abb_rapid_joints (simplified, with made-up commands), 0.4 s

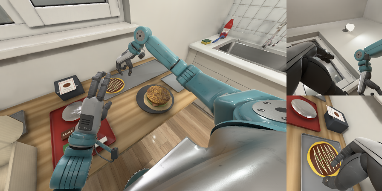R joints 70 35 -34 83 71 -86 -21, 606 -221 106, -1 0 -100, 63 78 0, 16, tips 15 25 124, 15 68 125, 7 44 74. L joints 15 9 -46 134 -17 -17 17, 413 -72 209, 75 -63 -20, -8 22 -97, 96, tips 15 12 123, 21 -106 124, 4 -106 125. Torso joints 242. Base. Head -34 49. Camera 160 -44 443, 55 -37 -75, -56 -83 0
T_ROB_R: MoveAbsJ [69.8,35.0,-33.9,82.6,71.4,-85.7,-21.4], v10, fine, tool0;
T_ROB_R: g_MoveTo 16.1;
T_ROB_R: Set_thumb [14.8,24.9,124.5];
T_ROB_R: Set_index [15.0,68.3,125.2];
T_ROB_R: Set_middle [6.6,43.7,73.9];
T_ROB_L: MoveAbsJ [14.8,9.1,-45.8,134.4,-17.3,-16.6,17.4], v10, fine, tool0;
T_ROB_L: g_MoveTo 96.0;
T_ROB_L: Set_thumb [15.2,12.0,123.1];
T_ROB_L: Set_index [21.2,-105.7,124.2];
T_ROB_L: Set_middle [4.1,-106.2,125.3];
Set_torso [241.6];
Set_base [0.0,0.0,0.0];
Set_head [-34.3,48.7];

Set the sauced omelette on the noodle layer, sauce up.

T_ROB_R: MoveAbsJ [69.8,34.5,-34.1,82.3,70.3,-84.8,-20.9], v20, fine, tool0;
T_ROB_R: g_MoveTo 16.3;
T_ROB_R: Set_thumb [14.8,24.8,124.5];
T_ROB_R: Set_index [15.3,68.0,125.2];
T_ROB_R: Set_middle [6.5,43.9,73.4];
T_ROB_L: MoveAbsJ [14.8,9.2,-45.8,134.4,-17.2,-16.6,17.5], v10, fine, tool0;
